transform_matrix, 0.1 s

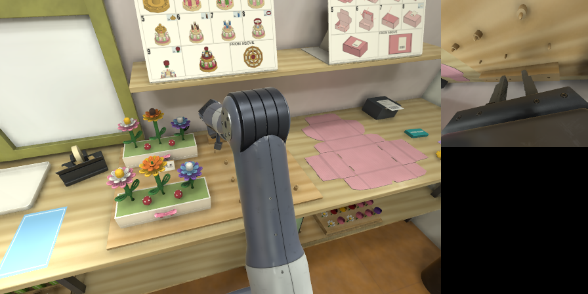R 680 -72 94, 42 -41 -81, 19 91 -36, 33. Base. Head -14 41. Camera 23 133 634, 73 -18 -66, -24 -97 0
matrix: -0.886 0.194 0.421 0.680 0.007 0.913 -0.407 -0.072 -0.464 -0.357 -0.811 0.094; gripper: 0.033
base: 0.000 0.000 0.000
head: -0.247 0.719

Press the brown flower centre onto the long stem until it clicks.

matrix: -0.879 0.199 0.432 0.707 -0.001 0.907 -0.421 -0.083 -0.476 -0.371 -0.797 0.086
